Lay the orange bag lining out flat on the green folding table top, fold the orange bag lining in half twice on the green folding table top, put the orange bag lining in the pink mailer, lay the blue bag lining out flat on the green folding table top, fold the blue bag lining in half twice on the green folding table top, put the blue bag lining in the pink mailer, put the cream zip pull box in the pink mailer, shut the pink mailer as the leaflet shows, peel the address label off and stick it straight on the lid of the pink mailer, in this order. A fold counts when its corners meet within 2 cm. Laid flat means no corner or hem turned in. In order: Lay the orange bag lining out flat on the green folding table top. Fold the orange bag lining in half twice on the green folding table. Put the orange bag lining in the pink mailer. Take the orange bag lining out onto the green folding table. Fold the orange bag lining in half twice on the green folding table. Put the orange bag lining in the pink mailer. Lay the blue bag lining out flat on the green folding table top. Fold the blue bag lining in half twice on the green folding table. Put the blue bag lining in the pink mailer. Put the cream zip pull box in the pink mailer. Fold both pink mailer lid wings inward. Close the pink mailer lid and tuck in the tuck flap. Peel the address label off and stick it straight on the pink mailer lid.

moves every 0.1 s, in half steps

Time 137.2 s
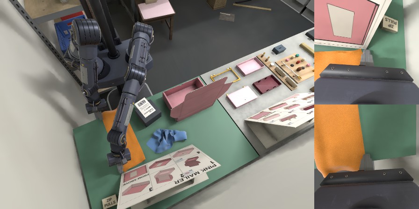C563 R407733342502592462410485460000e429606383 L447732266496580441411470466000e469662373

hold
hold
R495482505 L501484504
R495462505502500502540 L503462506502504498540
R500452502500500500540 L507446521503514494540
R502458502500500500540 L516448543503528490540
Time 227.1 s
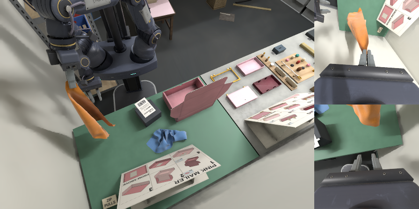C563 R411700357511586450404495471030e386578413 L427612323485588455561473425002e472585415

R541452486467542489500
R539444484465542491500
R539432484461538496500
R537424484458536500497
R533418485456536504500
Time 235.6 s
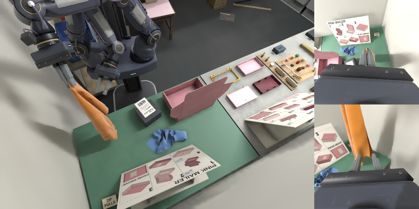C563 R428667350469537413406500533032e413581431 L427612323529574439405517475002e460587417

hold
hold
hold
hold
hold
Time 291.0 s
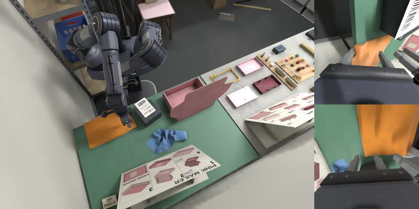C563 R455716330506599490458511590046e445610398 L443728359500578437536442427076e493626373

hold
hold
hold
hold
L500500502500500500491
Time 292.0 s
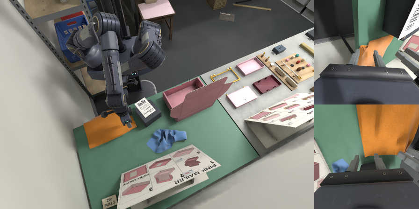C563 R455716330506599490458511590046e445610398 L442729360500578438537442427040e492628372

L495506511500500498491
L495506509
L495506509500500500491
L497506508
L497506508500500500491
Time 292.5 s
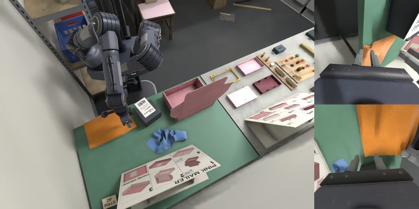C563 R455716330506599490458511590046e445610398 L442731362500578438536442427022e489630371

L495504509
L495504509500500500493
L495506511
L495508511500500500503
L495506511
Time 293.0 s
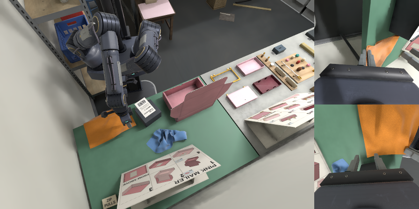C563 R455716330506599490458511590046e445610398 L441732364500578438536442427004e487632371

L495506509
L497506506
hold
hold
hold
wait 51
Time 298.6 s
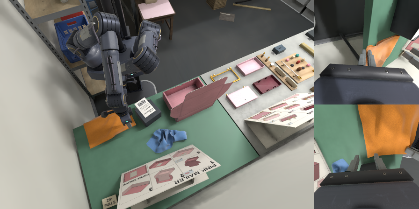C563 R455716330506599490458511590046e445610398 L440733365500578437536441428005e485632370

L498498504
L498494504502500502535
hold
L500498502500500500500
hold
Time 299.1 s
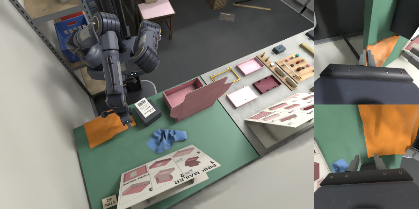C563 R455716330506599490458511590046e445610398 L440732365500578437536442427010e486632371

hold
hold
hold
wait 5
L498496502
L499484508
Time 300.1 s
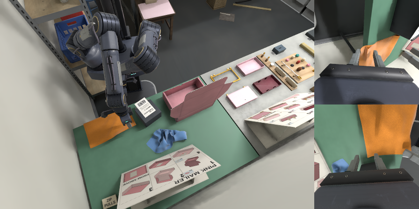C563 R455716330506599490458511590046e445610398 L440732365500578438536442427040e486632371

L497472514
L496464519e507476509
L496466519
L499478512
hold
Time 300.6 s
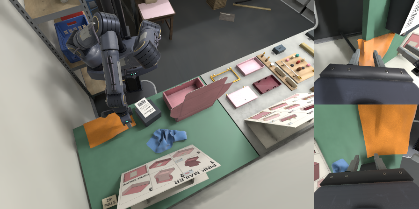C563 R455716330506599490458511590046e445610398 L440725368500578438536442427040e487626373

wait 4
L498498500
hold
hold
hold
R507518507509500493492
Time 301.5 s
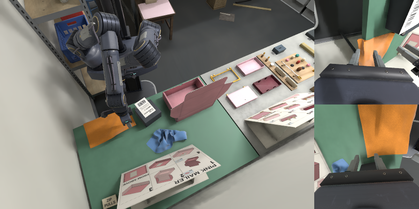C563 R455716330506599490458511590046e445610398 L439725368500578437536442427040e487626373

R516540515519498486500
R518554518522498482500 L498500500
R518554518522498480500e482528441
R514542515517500484500e489528455
R509532509e495522470
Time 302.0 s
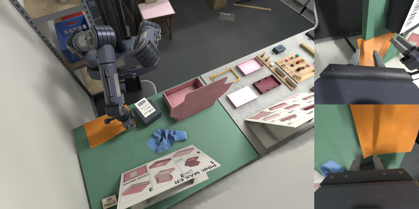C563 R459728333519598507458501591038e441616385 L439725368500578437536442427040e486626373

R503528506504500498500e498520480
R500526502
R498516500
R500506502
R500500502
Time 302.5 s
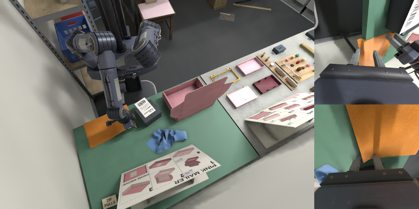C563 R459733334520598509458500591038e441619382 L439725368500578437536442427040e487626373

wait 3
R498502500
R498504498
R498504500498500500492
hold
hold
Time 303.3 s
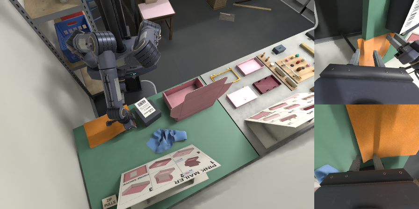C563 R459733333520598509458500591038e441619382 L439725368500578437536442427040e487626373

R498502500
R500502500500500498497
R500504500
R500504500498500500494
R498502502
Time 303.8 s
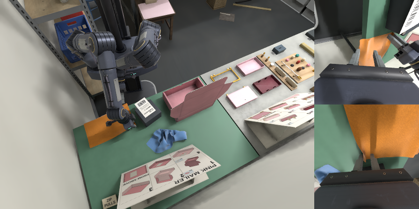C563 R459733333520598509458500591022e441619382 L439725368500578437536442427040e487626373

R497502506500500500490
R497504508
R497504508500500500494
R495504511
R495504511500500500495
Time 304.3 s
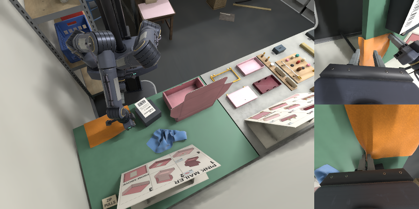C563 R459733334520598509458501591004e441618382 L439725368500578437536442427040e487626373

hold
hold
hold
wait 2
R500498500
R504492498
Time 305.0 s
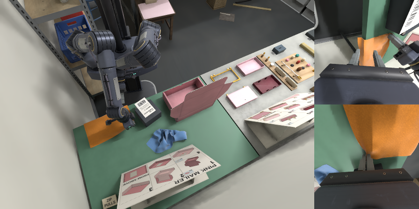C563 R459733334520597509458500591002e441618382 L439725368500578438536442427040e487626373

R507492491
R507494487
R507498485
R507498485
R507498485
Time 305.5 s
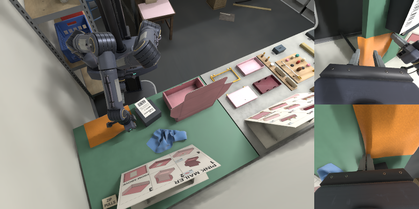C563 R461732331520598509458500591002e441620381 L439725368500578437536442427040e487626373

R505498485
R503498492
R502500498
hold
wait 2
L503508506500500498514
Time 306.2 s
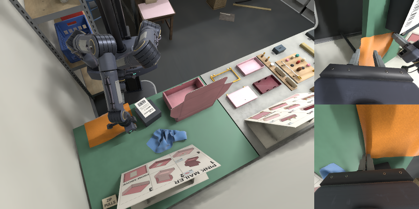C563 R461732329520598509458500591002e441621380 L439725368500578437536442427040e487626373

L507516507498498496500
L509522509497498494500
L509524507497498494500
L508530501498498496500
L508534495
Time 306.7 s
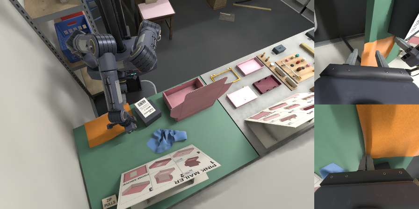C563 R461732329520598509458500591002e441621380 L441731369504577436535439429054e482632371

L509528487
L510520483
L510510479
L512502479
L510494477
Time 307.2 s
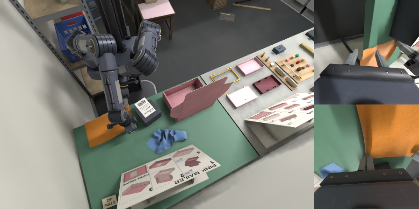C563 R461732329520598509458500591002e441621380 L444735364504577436535439429054e485634370

L510494481
L505488489
L502484498
L500482500
L502482496
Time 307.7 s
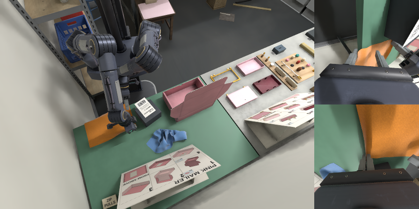C563 R461732329520598509458500591002e441621380 L445732361504577436535439429054e488631371

L503482494
L503482494
hold
hold
hold
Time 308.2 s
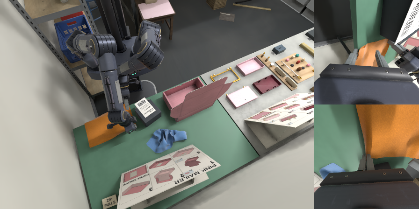C563 R462732329520598509458500591002e441621380 L446729360504577436535439429054e490627373

L498502504
L497504508500500500483
hold
hold
L498500502
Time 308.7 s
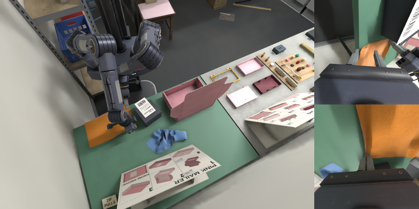C563 R462732329520598509458500591002e441621380 L446730361504577436535439429038e489628372

hold
hold
hold
L497502506
L495504509500500500483
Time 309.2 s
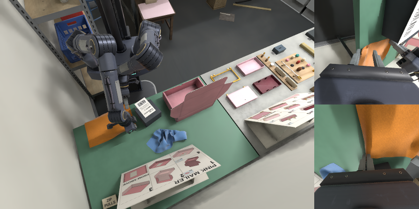C563 R462732329520598509458500591002e441621380 L445731362504577436535439429037e489628372

L497504508
hold
hold
hold
hold
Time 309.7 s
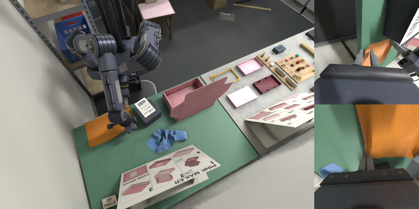C563 R462732329520598509458500591002e441621380 L445731362504577436535439429020e488629372

hold
L496502504
L495504507500500500490
L497504506500500500490
L498500504500500500495
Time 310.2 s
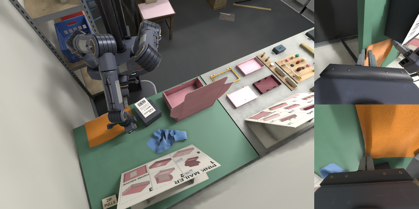C563 R461732329520598509458500591002e441621380 L445732363504577436535439429003e487630371

L500500502500500500495
hold
hold
hold
hold
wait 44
